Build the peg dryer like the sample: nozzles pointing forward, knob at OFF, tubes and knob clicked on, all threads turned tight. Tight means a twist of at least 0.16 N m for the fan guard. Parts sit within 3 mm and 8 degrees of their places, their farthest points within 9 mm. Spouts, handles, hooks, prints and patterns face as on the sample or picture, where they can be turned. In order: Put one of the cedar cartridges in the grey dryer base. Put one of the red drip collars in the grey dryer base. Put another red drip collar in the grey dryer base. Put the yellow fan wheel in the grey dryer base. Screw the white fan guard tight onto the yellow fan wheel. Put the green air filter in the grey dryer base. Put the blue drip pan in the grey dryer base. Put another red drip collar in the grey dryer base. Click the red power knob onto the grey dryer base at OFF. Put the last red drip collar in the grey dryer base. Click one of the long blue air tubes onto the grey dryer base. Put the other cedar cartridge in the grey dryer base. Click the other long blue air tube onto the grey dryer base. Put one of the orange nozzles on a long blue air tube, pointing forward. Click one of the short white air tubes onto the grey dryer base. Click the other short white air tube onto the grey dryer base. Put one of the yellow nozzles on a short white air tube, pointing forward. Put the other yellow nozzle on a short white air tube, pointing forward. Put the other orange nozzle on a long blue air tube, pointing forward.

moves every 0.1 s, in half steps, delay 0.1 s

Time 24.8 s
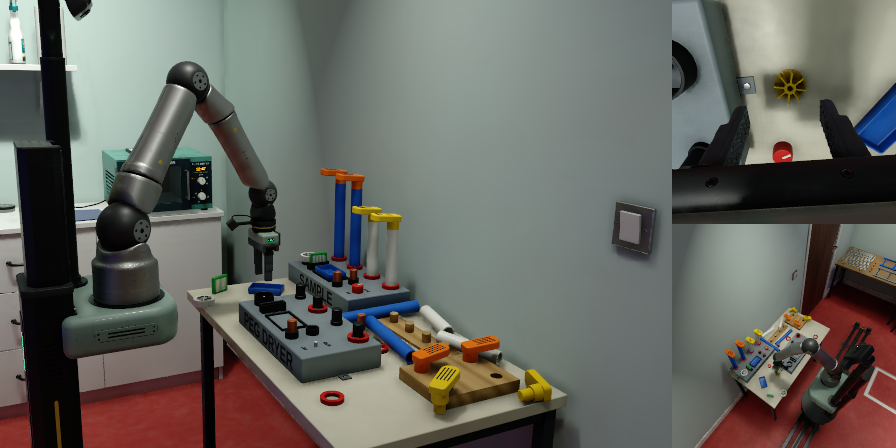C513 R452642702500600499453501588061e412508666

R499528502
hold
hold
R500500500
R504518501
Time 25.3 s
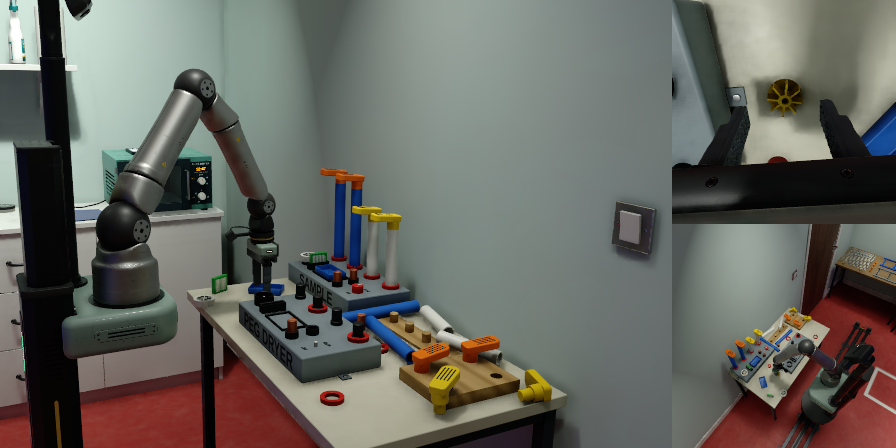C513 R451648703500600499453501588061e415513671

R511552506502500501500
R515564507
R507552504
R501530503
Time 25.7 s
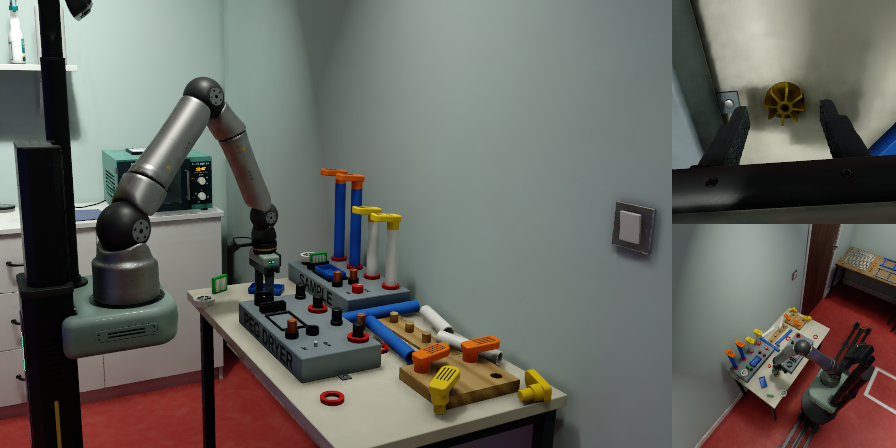C513 R453657704500600500453500588061e420518675

hold
R500502500
R500500500500500500475
hold
